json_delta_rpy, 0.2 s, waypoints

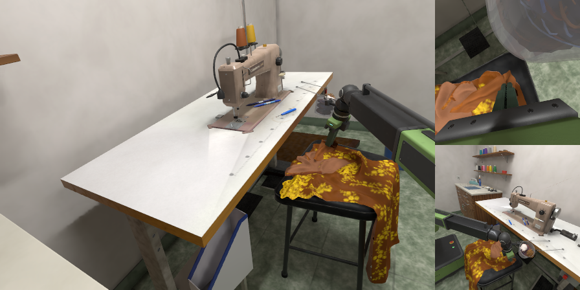R 516 -733 552, 26 -10 -96, -34 -94 0, 2. Camera 318 400 1175, 52 -71 -47, -84 -53 -14

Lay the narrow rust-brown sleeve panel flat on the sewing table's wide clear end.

{"arm": {"position": {"x": -0.1, "y": 0.0, "z": 0.9}, "grip": 0.01}}
